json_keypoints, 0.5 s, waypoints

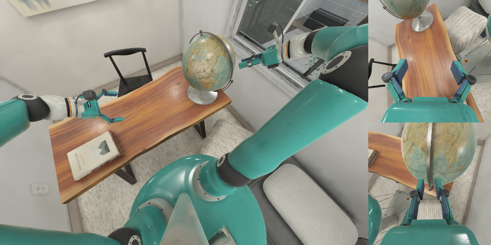R 386 -529 1112, 68 35 -65, 39 -92 -10, 26. L 493 40 1073, 5 -77 -63, -90 23 -36, 96. Camera 113 -33 1497, 38 -24 -90, -53 -85 0
{"right": {"points": [305.1, -571.1, 1189.7, 377.4, -507.5, 1114.5, 395.2, -549.5, 1110.1]}, "left": {"points": [487.4, 132.6, 1148.8, 440.9, 53.7, 1052.0, 545.8, 26.5, 1093.3]}}

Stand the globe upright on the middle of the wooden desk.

{"right": {"points": [337.9, -563.8, 1158.8, 407.8, -497.8, 1083.5, 427.0, -539.2, 1078.9]}, "left": {"points": [487.4, 132.6, 1148.8, 440.9, 53.7, 1052.0, 545.8, 26.4, 1093.3]}}
